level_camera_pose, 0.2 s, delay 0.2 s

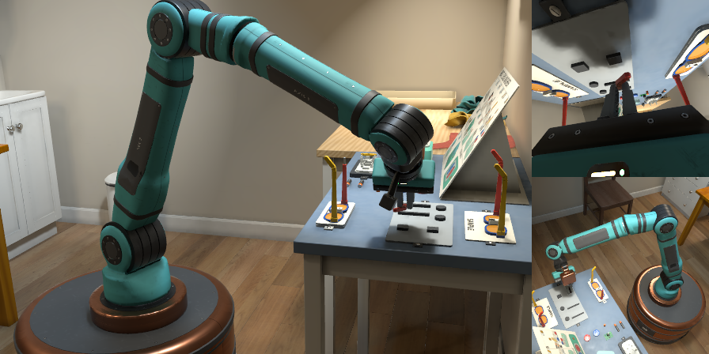R 268 376 1127, 20 75 63, -95 0 30, 8. Camera 432, -1 27 96, 100 3 0
R567594532520575563405500530008

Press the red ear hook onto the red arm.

R564585543511593535405500530000
